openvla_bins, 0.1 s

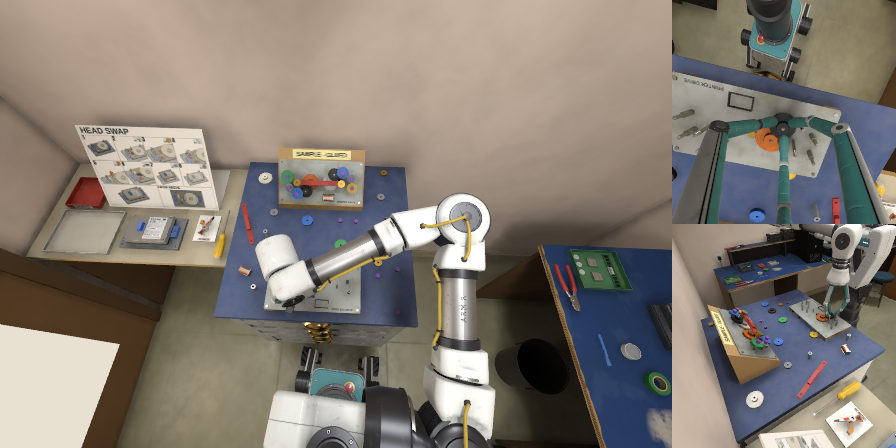R -121 208 857, 0 48 88, -94 -29 16, 22, tips 0 -18 199, 12 8 200, -17 10 200. Base. Camera 905, 0 -48 -88

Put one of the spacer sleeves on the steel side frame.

128 128 128 128 128 128 40 128 128 128 128 128 128 128 128 128 128 128 128
